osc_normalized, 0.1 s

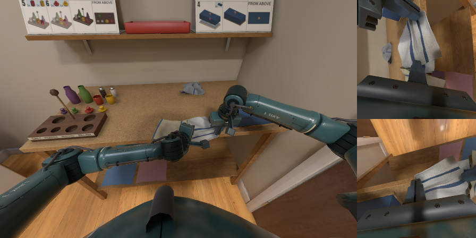R 466 -224 69, 18 0 -98, 1 100 0, 2. L 473 -102 67, 73 -44 -53, -45 27 -85, 0. Base. Head -6 41. Camera 113 -8 476, 75 -7 -66, -10 -100 0

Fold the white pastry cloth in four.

[0.000, 0.001, -0.004, 0.000, 0.000, 0.000, 0.69, -0.029, 0.023, 0.028, 0.000, 0.000, 0.000, 0.73, 0.000, 0.000, 0.000, 0.000, 0.000]
